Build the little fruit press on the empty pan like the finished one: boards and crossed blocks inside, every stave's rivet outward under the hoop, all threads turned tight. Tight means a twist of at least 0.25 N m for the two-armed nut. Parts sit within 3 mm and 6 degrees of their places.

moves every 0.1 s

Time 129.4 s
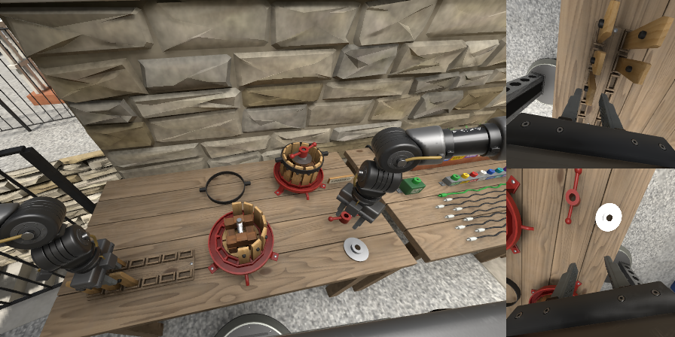C547 R581648326499600500565500424050e632549311 L401666291500600500483500599033e354562269

L500515501
L500508500
hold
hold
L500499500500500500467
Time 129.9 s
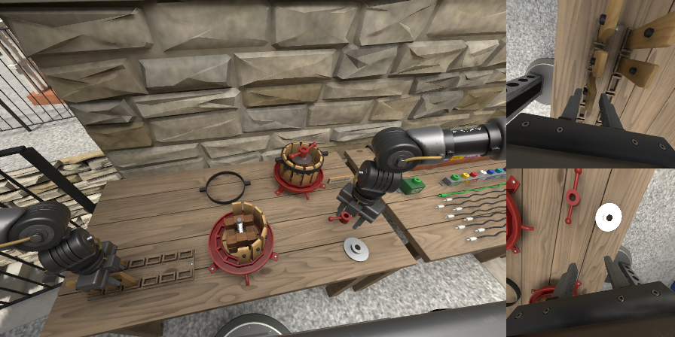C547 R581648326500600500565500424050e632549311 L401669291500600500483500599033e355565270

L500500500
L500500500
hold
hold
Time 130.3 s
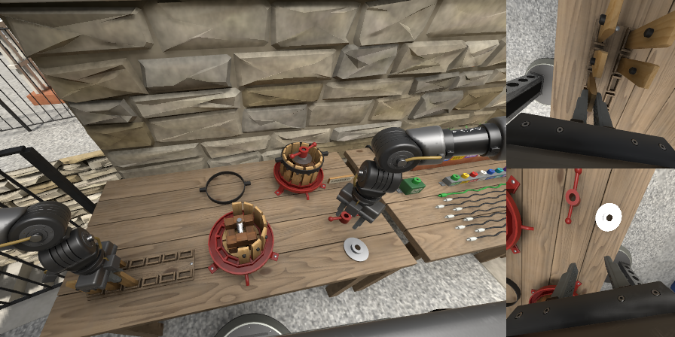C547 R581648326500600500565500424050e632549311 L401669291500600500483500599011e355565270

hold
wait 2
L500492500
L501481500500501500500
L505467503500504500500
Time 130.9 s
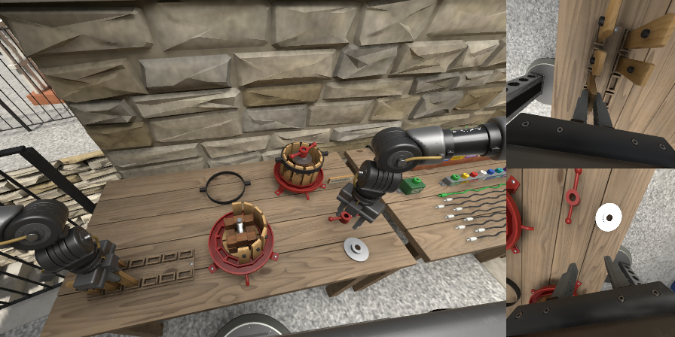C547 R581648326500600500565500424050e632549311 L401667291500600500483500599011e354563269

L511459508500511500500
L525468519500525501500e517479532
L538484530500538501500e531487552
L546495536499546501500e540492559
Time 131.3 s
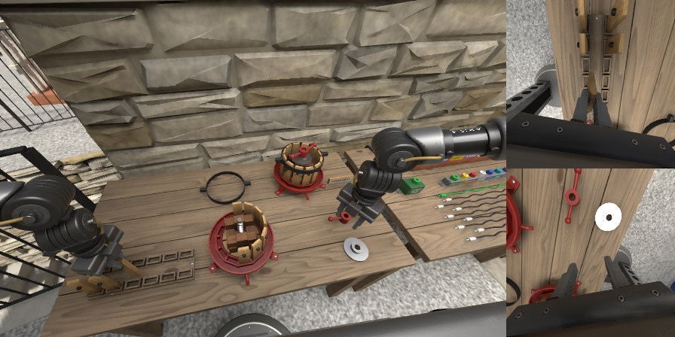C547 R581648326500600500565500424050e632549312 L408654296500600501506499600011e360556280

L548497538499548500500e543495554
L547496537500547499500e544494547
L547496535500547499500
L546496535501547499500
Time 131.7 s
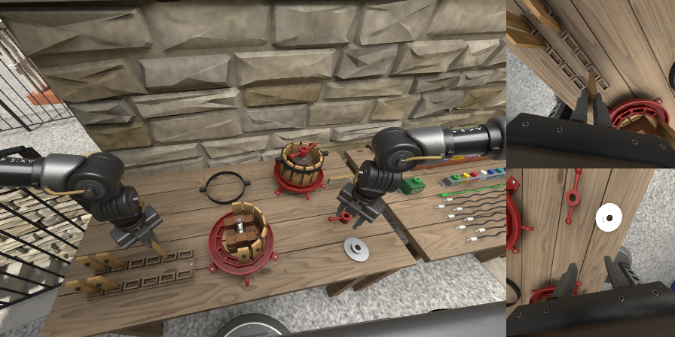C547 R581648326500600500565500424050e632548311 L429652312500600499572501570011e378553299

L546496536501547500500
L546497536500547500500
L548497537500548500500
L547497536500547500500e550493524
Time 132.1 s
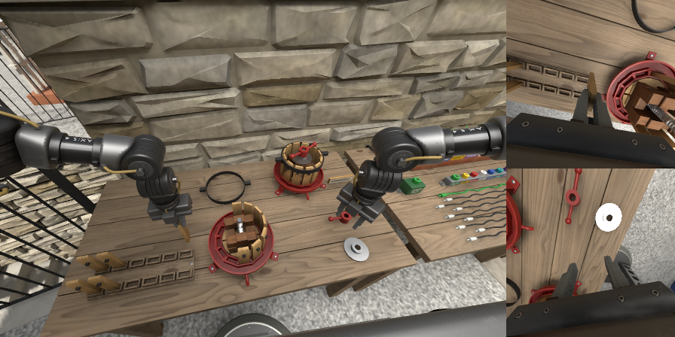C547 R581647326500600500565500424050e632548311 L448651326499600499599501511011e397552312

L546496535500547499500e553489521
L544496534500546499500e552490517
L543496534501545499500
L537498529501538500500
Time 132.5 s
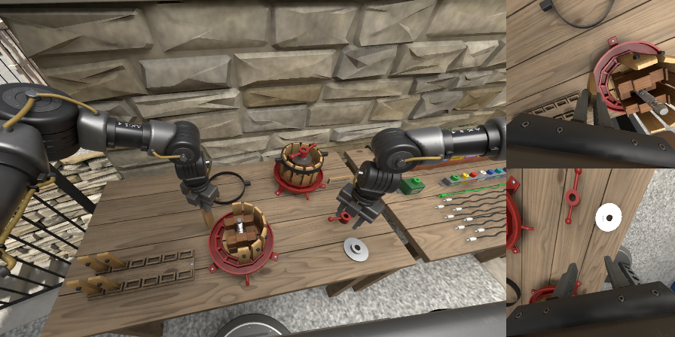C547 R581648326500600500565500424050e632549311 L466650340500600499587500450011e418549319

L530497524501531500500
L520498515500521500500
L512498509500513500500
L505499504500506500500
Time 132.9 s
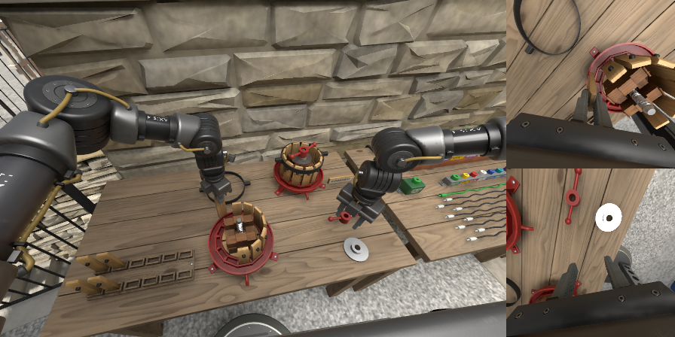C547 R581648326499600500565500424050e632549311 L475649347500600500566500425011e429547321

hold
hold
hold
L505501492
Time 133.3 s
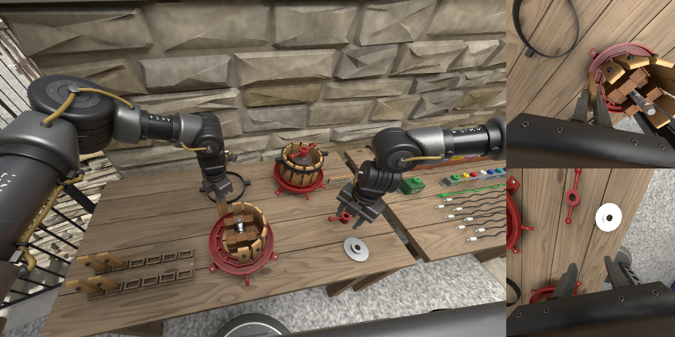C547 R581648326500600500565500424050e632549311 L476649348500600500564500423011e430547321

L510502486
L511503485
L508505489500500499500
L505509494
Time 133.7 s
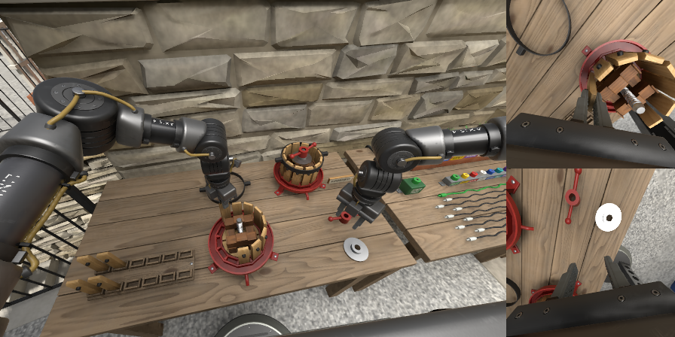C547 R581648326499600500565500424050e632549311 L479651343500600500564500423011e431549321

L501512498
L500514500
L500514500
L500514500
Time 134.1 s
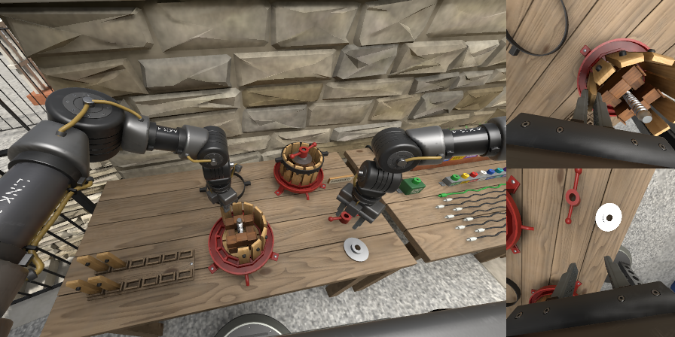C547 R581648326500600500565500424050e632549311 L480656342500600500564499423011e432553322

L500512500
L500508500
hold
hold
hold
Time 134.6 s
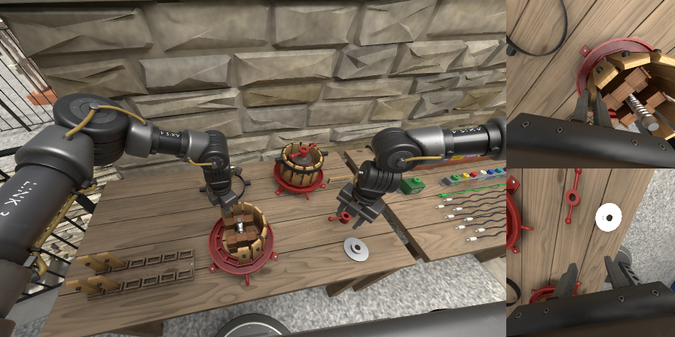C547 R581648326500600500565500424050e632549311 L480659342500600500564499424011e433555322

L500501500501500500513
hold
hold
hold
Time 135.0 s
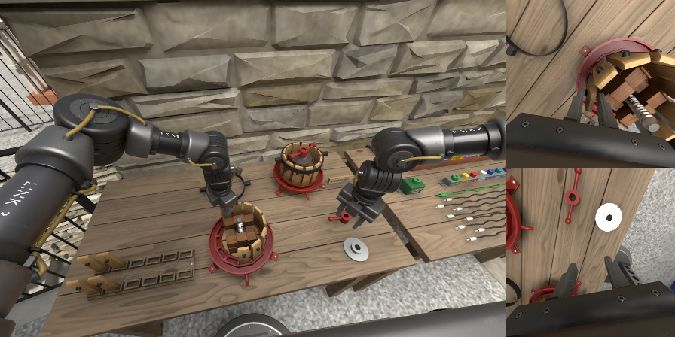C547 R581648326500600500565500424050e632549311 L480659342500600500564500423024e433555322

L500496500
L500488500
L497478499500501500500
L492469496
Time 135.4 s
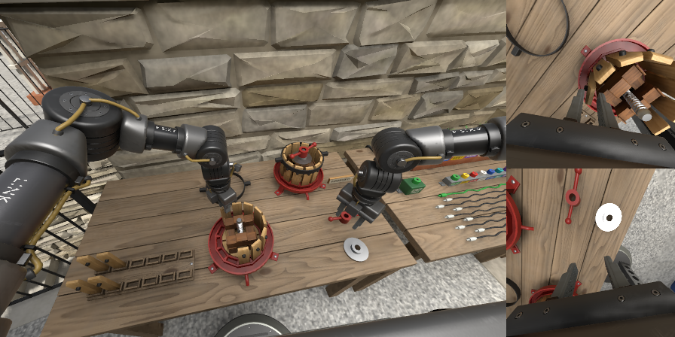C547 R581648326499600500565500424050e632549311 L479653342500600501564500423024e431552321

L478473491499504500509
L459488484499507500500
L444502478500509500500e451492489
L438507476500509500500
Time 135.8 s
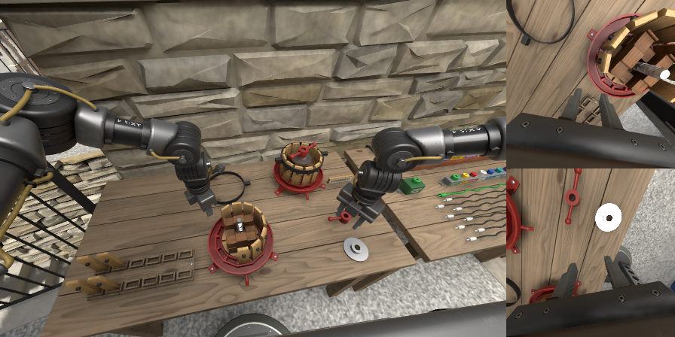C547 R581648326499600500565500424050e632549311 L462649336500600501556500417033e417546319

L438507476500509500500
L440508476499509500500
L441508476499510500500e442510473
L441508476500510501500e443512469
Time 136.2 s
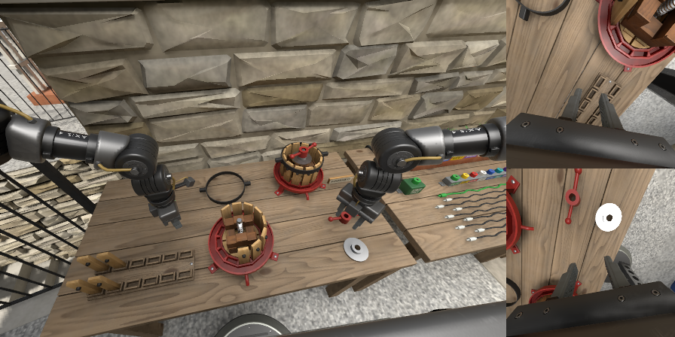C547 R581648326499600500565500424050e632549311 L438652326501600500545500411033e394546310

L440508476500509501500e442518463
L439507476500509500500
L440507476499509500500
L441507476500509500500e452511451
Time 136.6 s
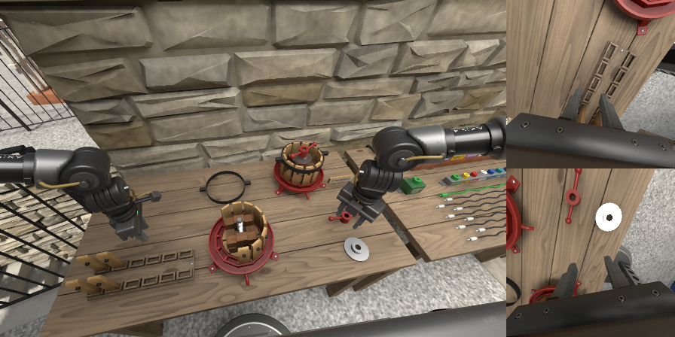C547 R581647326500600500565500424050e633548311 L414654317500600500533500406033e372551294

L441507477500509501500e458513450
L442507477500509501500
L447507479499509500500e469511453
L455505483500507500500
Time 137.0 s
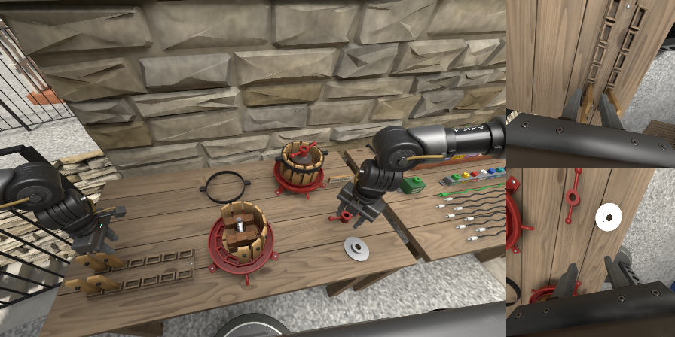C547 R581647326499600500565500424050e632549311 L392657309501600500522500402033e357555274

L465505486500505500500
L478503491500504501500
L489501496
L496500499
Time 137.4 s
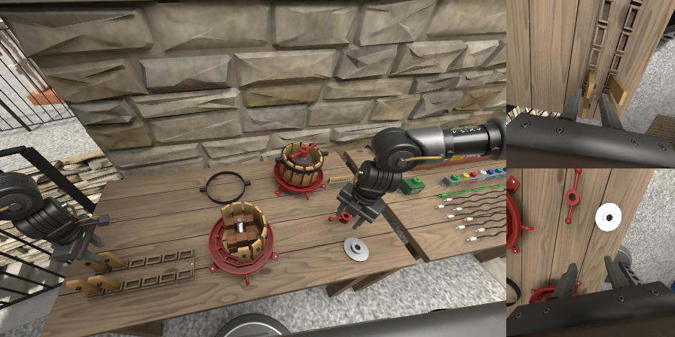C547 R581648326500600500565500424050e632549311 L384659305500600500517500401033e352557265

hold
hold
hold
hold
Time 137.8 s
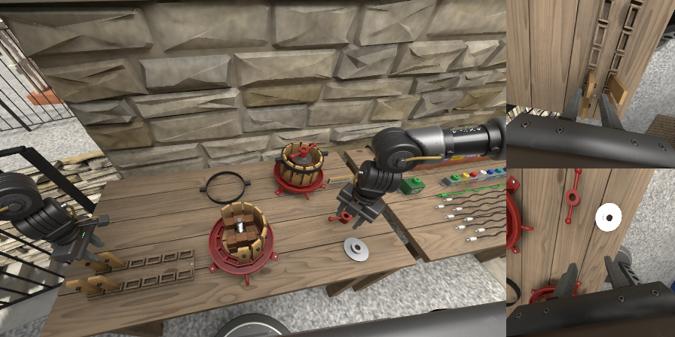C547 R581648326500600500565500424050e632549311 L384659305500600500517500402033e352557265

L500505500
L500512500
L499519500
L499522501
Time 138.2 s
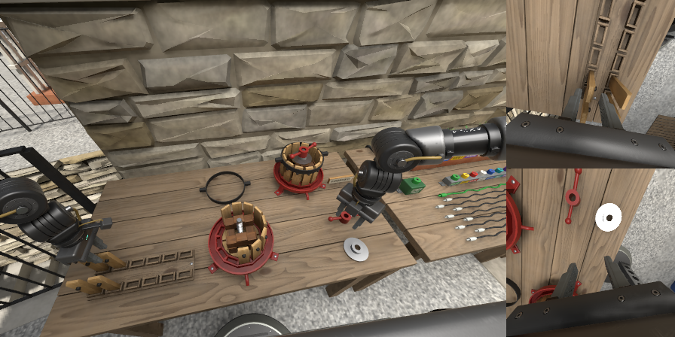C547 R581648326499600500565500424050e632549311 L383664305500600500517500402033e352559266

L499519500
L500514500
hold
hold
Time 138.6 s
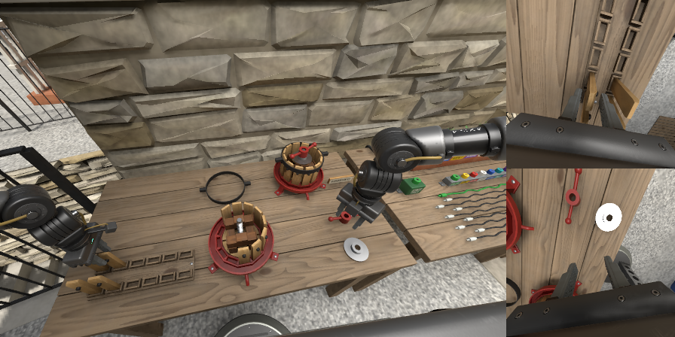C547 R581648326500600500565500424050e632549311 L383669305499600500517500401033e353562267

L500500500
L500500500500501500467
hold
hold
hold
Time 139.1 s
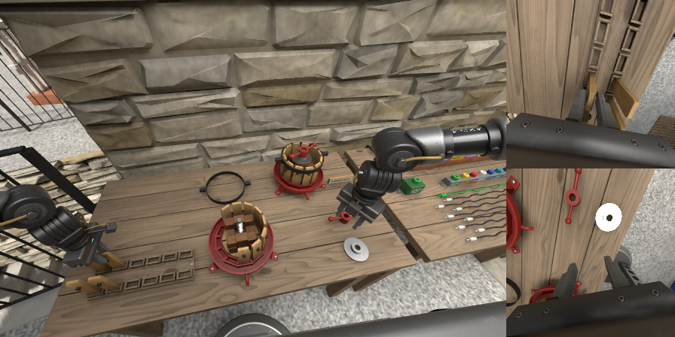C547 R581648326500600500565500424050e632549311 L383669305499600500516500401013e353562267

hold
hold
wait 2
L500491500
L501480500
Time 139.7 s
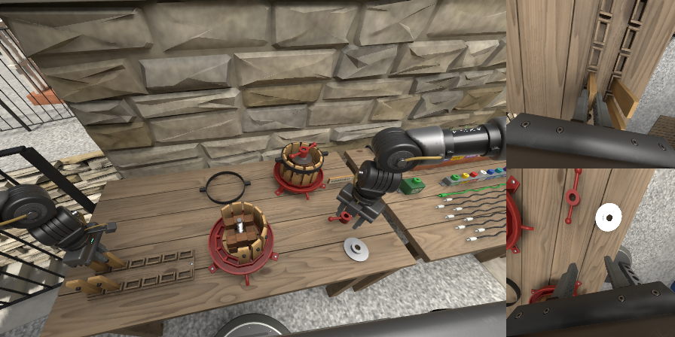C547 R581648326500600500565500424050e632549311 L383668305499600500516500401011e353562267

L508466499500501500500
L519459499500502500500
Re500499500 L539468498500505500500e508484517
L558484497500509500500e519490537
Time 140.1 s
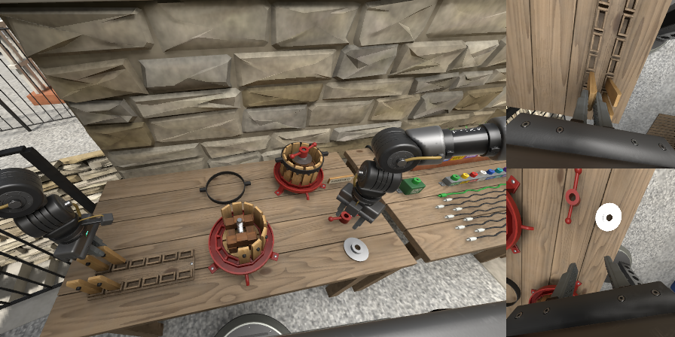C547 R581648326500600500565500424050e632549311 L388655305500600501515501401011e353556268

L568494497499511500500
L571496498499511500500
L570497497500510500500
L570497496500510499500e550501556
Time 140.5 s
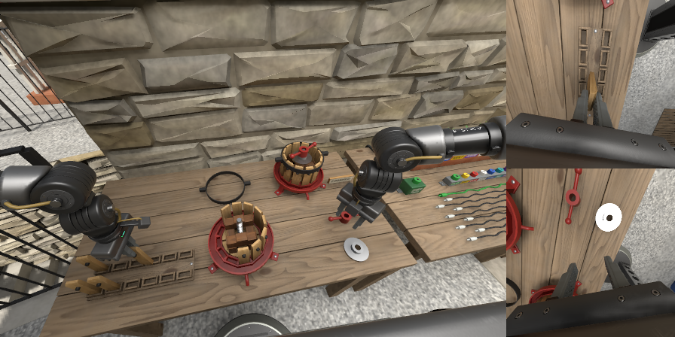C547 R581647326500600500565500424050e632548311 L418652303499600500499500400011e367555289

L570496495500510499500e560499556
L569496496500510500500
L570496496500511500500
L570496497500511500500
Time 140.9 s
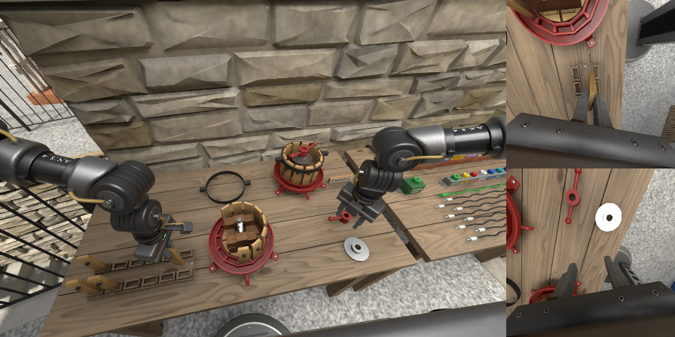C547 R581647326500600500565500424050e632548311 L446650302499600500484500401011e393554310

L570496496500510500500
L567496496500510500500e575495525
Re500500500 L561496496500509499500e571488516
L551497497500508499500e559486509
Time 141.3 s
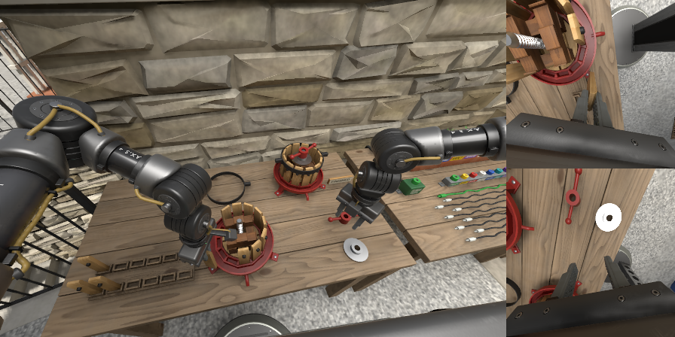C547 R581648326500600500565500424050e632549311 L473650300499600500471500404011e424554321

L534499498500505500500e540492504
L521498499500503500500e523494502
L509499500e508500501
L502500500500501499500e501501500
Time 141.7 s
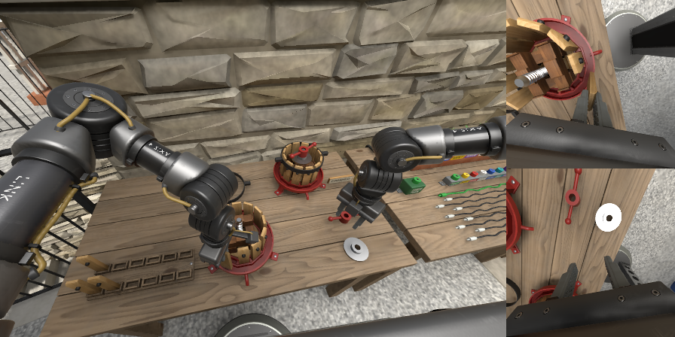C547 R581647326499600500565500424050e632548311 L483648299499600500466500406011e435551322

hold
hold
hold
L504500509
